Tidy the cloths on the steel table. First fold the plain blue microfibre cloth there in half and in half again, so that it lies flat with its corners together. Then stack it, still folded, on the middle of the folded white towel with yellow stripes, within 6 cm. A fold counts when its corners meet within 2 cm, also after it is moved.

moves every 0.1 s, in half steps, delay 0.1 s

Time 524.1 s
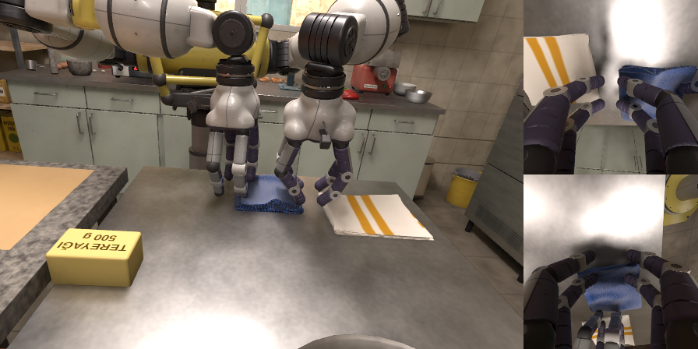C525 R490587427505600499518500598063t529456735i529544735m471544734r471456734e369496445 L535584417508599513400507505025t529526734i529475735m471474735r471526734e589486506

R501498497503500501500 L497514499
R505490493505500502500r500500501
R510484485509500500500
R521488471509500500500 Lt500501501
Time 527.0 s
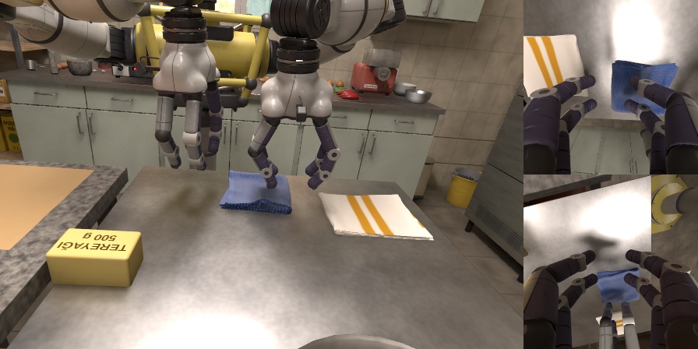C525 R463566420506599508518491598063t529456735i529544735m471544735r471456734e345491447 L522574418509599507400509503069t529549734i529454734m471454734r471547734e584479506

R407486495504500503500 L454498506
R405484496506500503500 L454498506497500499500
R405482496 L454502506497500499500
R407482495 L453504505496498500500
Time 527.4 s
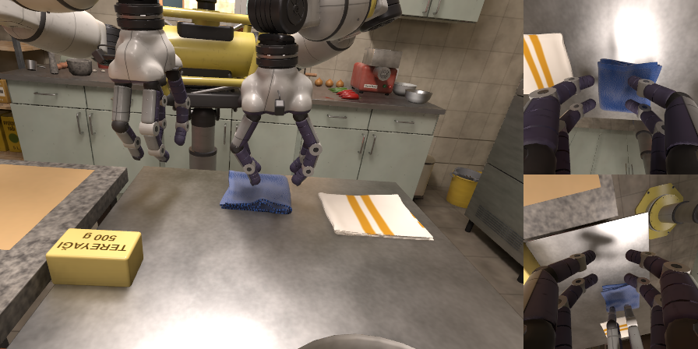C525 R443562419506599510518489598063t529456735i529544735m471544735r471456734e327491450 L512574419510599504401510502070t529548734i529453734m471453734r471547734e579477505

R412484496504500503500 L454504504
R419486497e446496522 L459502504496500502500
R433490497505500504500 L466502504496500500500
R450490499 L475502504
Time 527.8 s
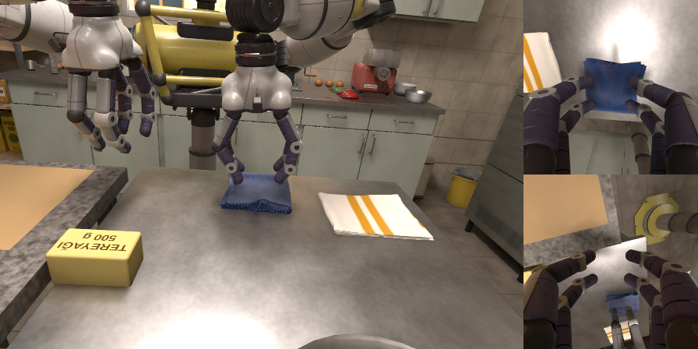C525 R424558418506599511518488598063t529456735i529544735m471544735r471456734e312492455 L502575420510599502401510500070t529548734i529453734m471453734r471548734e574476503

R465494498 L483502502
R483498498
hold
R503500501501500502500
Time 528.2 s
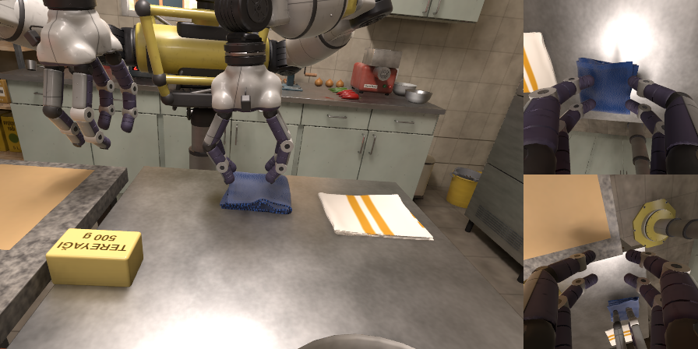C525 R416557418505599513518487597063t529456735i529544735m471544735r471456734e306492457 L498575420511599500401511500070t529548734i529453734m471453734r471548734e572476502

hold
L496500502500496500500t500510500i500489500m500490500r500510500
L492500502498486501500t500515500i500484500m500485500r500515500e492490502
L488500502499476503500i500487500m500487500
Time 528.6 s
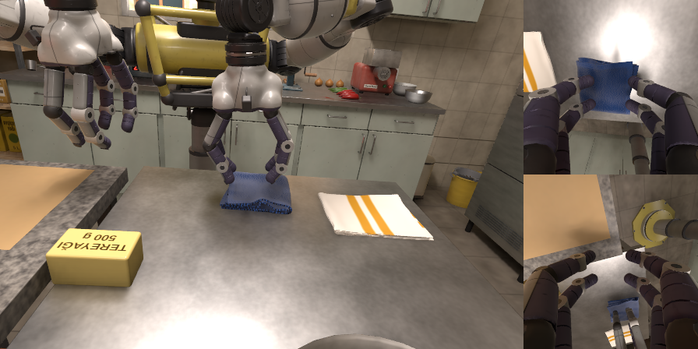C525 R416557418504599513518486597063t529456735i529544735m471544735r471456734e307492457 L498575420510599501401510499075t529551734i529450735m471450734r471550734e572476502

R500500500 L486498503501470502500
L483500502501466502500
L481500503501464502500
L483498502501466502500
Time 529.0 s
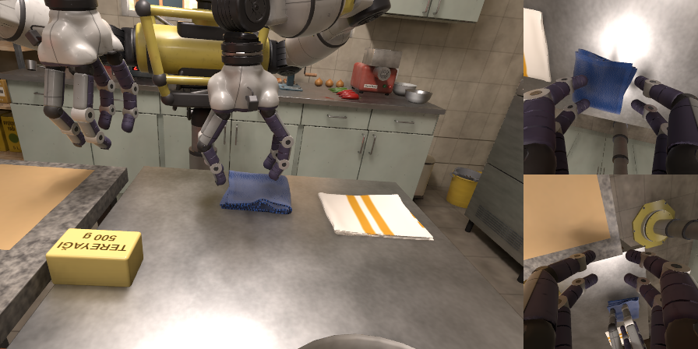C525 R416557418504599513518486597063t529456735i529544735m471544735r471456734e307492457 L495575421509600503403509477099t529563734i529438735m471438734r471562734e569474502

L484498504501466502500
L484500504499466503500
L481500503499466503500e489492501
L481500503502466504500e489492501
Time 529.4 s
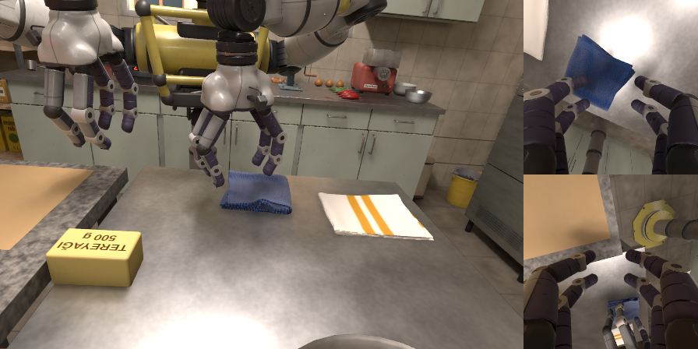C525 R416557418504599513518486597063t529456735i529544735m471544735r471456734e307492457 L491575422506600505413508451099t529563734i529438735m471438734r471562734e566474502

L481502503502466504500
L486502503499466503500
L484504504499466503500
L482502505499468503500
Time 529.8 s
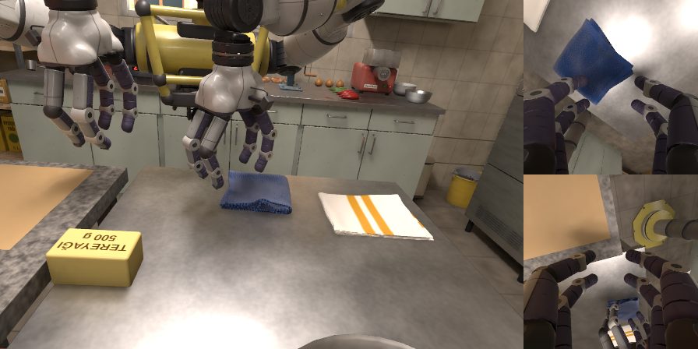C525 R416557418504599513518486597063t529456735i529544735m471544735r471456734e307492457 L487575422503600507429507430099t529563734i529438735m471438734r471562734e564472502

L481504503502466504500
L482504505502466504500
L484506504501466502500
L484506504499466503500
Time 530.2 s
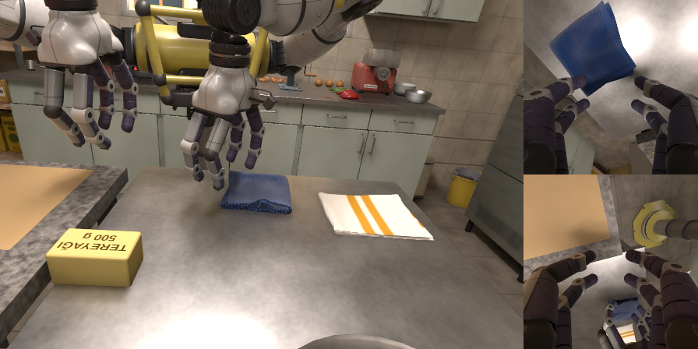C525 R416557418504599513518486597063t529456735i529544735m471544735r471456734e307492457 L483576423499600507451506413099t529563734i529438735m471438734r471562734e563471502

L484506504500466504500e496488505
L486506503500468504500
L484506504501472502500
L486512503501480502500
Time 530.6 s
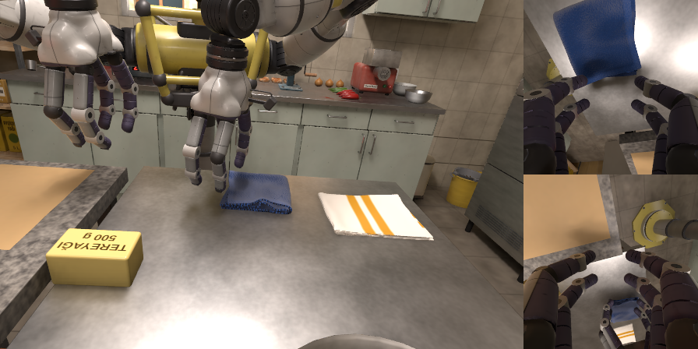C525 R416557418504599513518486597063t529456735i529544735m471544735r471456734e307492457 L479577424495600507475506403100t529563734i529438735m471438734r471562734e562469503

L492524502501490502500
L498532501
L500534500
L500526500
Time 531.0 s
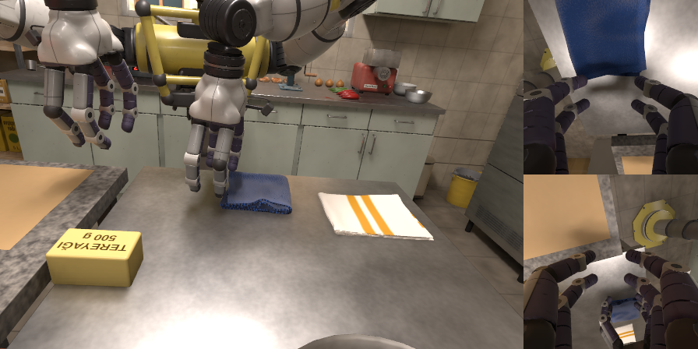C525 R416557418504599513518486597063t529456735i529544735m471544735r471456734e307492457 L477582424494600507485506401100t529563734i529438735m471438734r471562734e561470502

L500520500
L502514499
hold
L500502500
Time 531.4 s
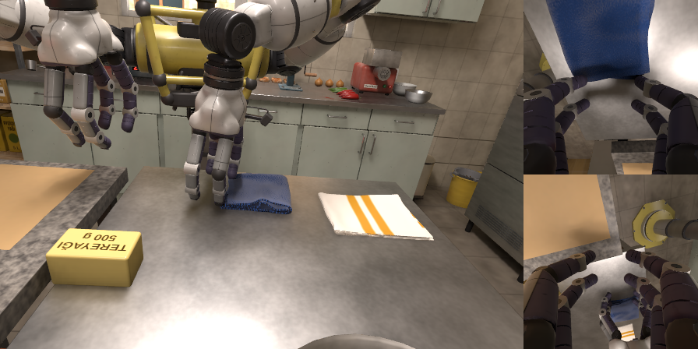C525 R416557418504599513518486597063t529456735i529544735m471544735r471456734e307492457 L477586424494600507485506401100t529563734i529437735m471438734r471562734e561472500

hold
hold
Lt500507500i500492500m500493500r500507500
L500502500t500509500i500491500
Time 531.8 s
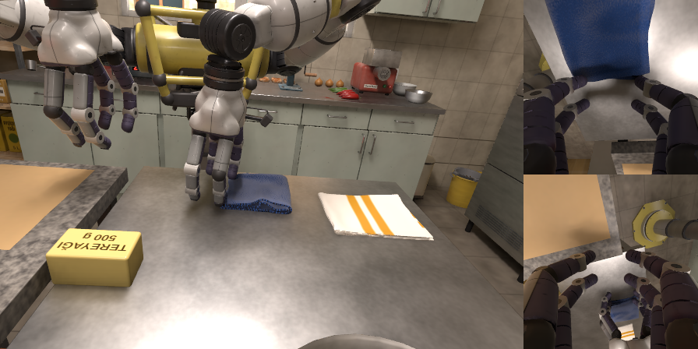C525 R416557418504599513518486597063t529456735i529544735m471544735r471456734e307492457 L477587424494600507485506401100t529563734i529437734m471437734r471562734e561472500

Li500491500
Lt500501500
Li500497500
hold
Lt500499500i500499500
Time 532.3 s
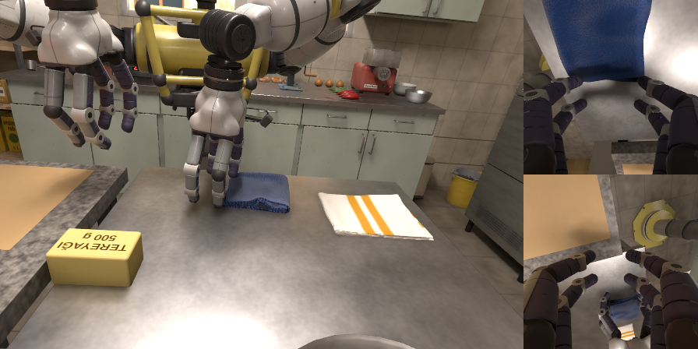C525 R416557418504599513518486597063t529456735i529544735m471544735r471456734e307492457 L477587424494600507485506401116t529570734i529429735m471431734r471569734e561473500

Li500500501
Li500501500
hold
Li500501500
Li500502500
hold
L500496500i500502500
L500486500i500502500
L500476500
L500468500
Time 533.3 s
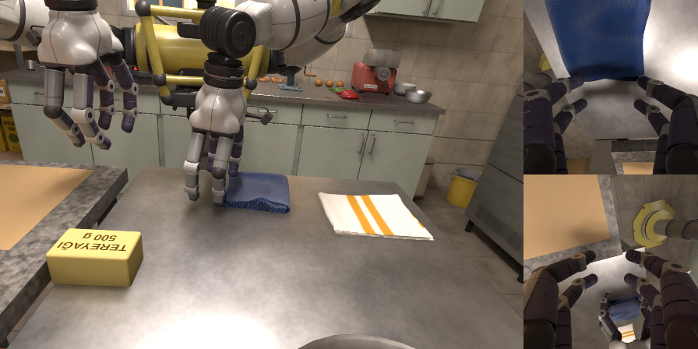C525 R416557418504599513518486597063t529456735i529544735m471544735r471456734e307492457 L477585424494600507485506401114t529570734i529430734m471431734r471569734e561472501

L500470500
L500482500
hold
hold
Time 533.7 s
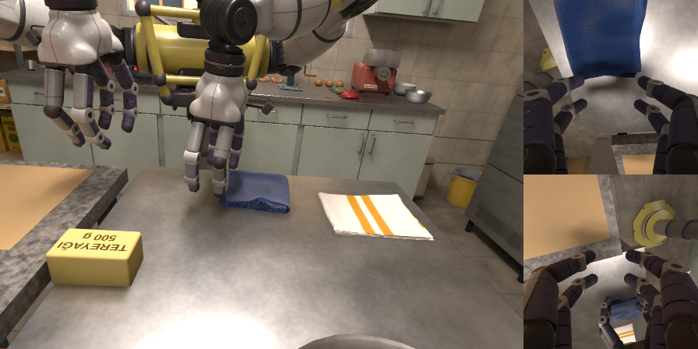C525 R416557418504599513518486597063t529456735i529544735m471544735r471456734e307492457 L477580424494600507485506401113t529570734i529431734m471431734r471569734e561470502

hold
L500498504500502500500t500490500i500510500m500510500r500490500
L500498509500504500500t500488500i500512500m500512500r500488500
L500500509500504500500t500488500i500512500m500512500r500488500
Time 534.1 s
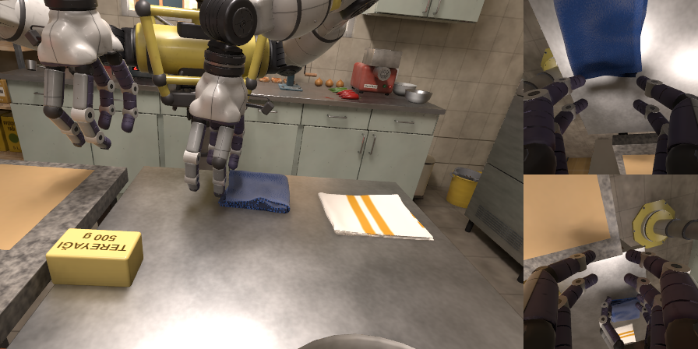C525 R416557418504599513518486597063t529456735i529544735m471544735r471456734e307492457 L477580425494600507484506402102t529564734i529436735m471436734r471564734e562470502

L500500509500504500500t500497500i500505500m500505500r500495500
L501500511500504500500t500487498i500518497m500518497r500482497
L501500511500504500500t500496499i500507499m500507499r500494499
L501500511500504500500t500484497i500522496m500521496r500479496
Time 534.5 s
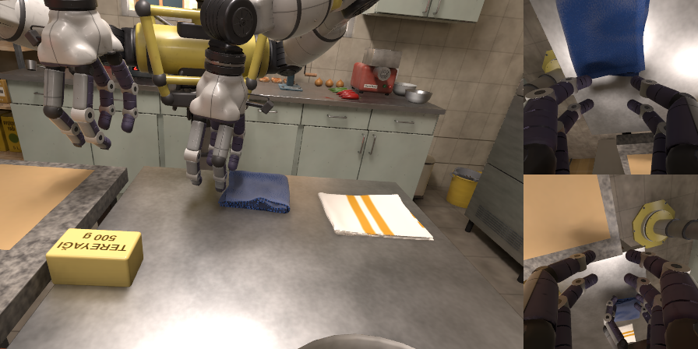C525 R416557418504599513518486597063t529456735i529544735m471544735r471456734e307492457 L477580427494600507481505402073t529550733i529452733m471452733r471548733e563469503

L500500509500504500500t500504502i500493502m500493502r500507502
L498506505t500506502
L499512503
L500518500
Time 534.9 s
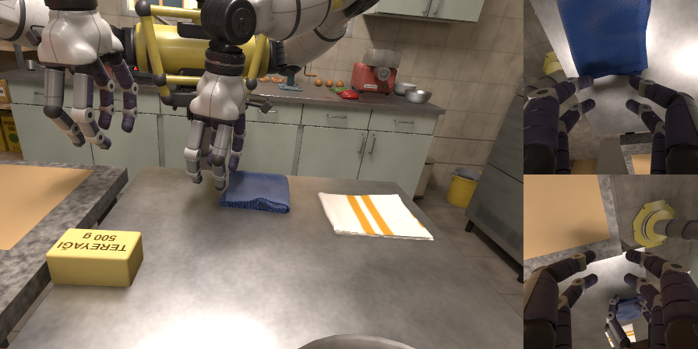C525 R416557418504599513518486597063t529456735i529544735m471544735r471456734e307492457 L477581429494600506478505402078t529552735i529449735m471449735r471551734e564469503

L502520499
L500514500
hold
L500498500
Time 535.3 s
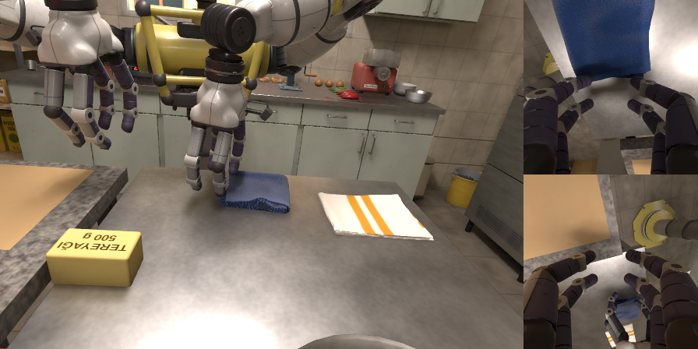C525 R416557418504599513518486597063t529456735i529544735m471544735r471456734e307492457 L477584429494600507479506402081t529553735i529447735m471447735r471553735e564470502

hold
hold
hold
L500508500e495498498
L500516500
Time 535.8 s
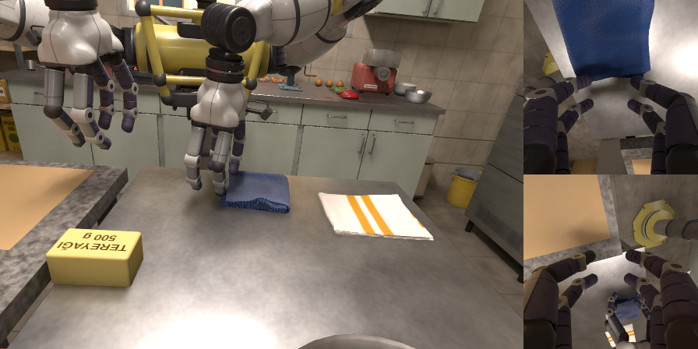C525 R416557418504599513518486597063t529456735i529544735m471544735r471456734e307492457 L477584429494600507479505402081t529553735i529447735m471447735r471553735e564470502

L500516500
L500510500
L500504500
hold
